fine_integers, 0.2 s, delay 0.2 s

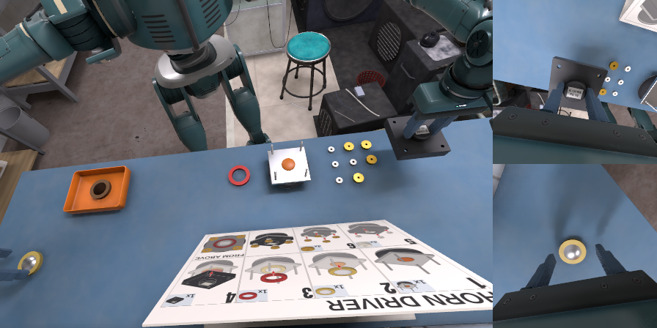R 404 -623 41, -1 0 -100, -85 -52 1, 76. L 571 342 130, -1 0 -100, -35 -94 0, 41. Base. Camera 705 -56 587, -45 8 -89, 41 90 -13
40375,-62321,4132,27362,-15286,-75,7572,57069,34240,12992,-30907,5576,103,4069,0,0,0

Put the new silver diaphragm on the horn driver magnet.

40561,-61393,3774,27362,-15290,-68,7572,57051,34216,13028,-30906,5577,102,2504,-8,0,0
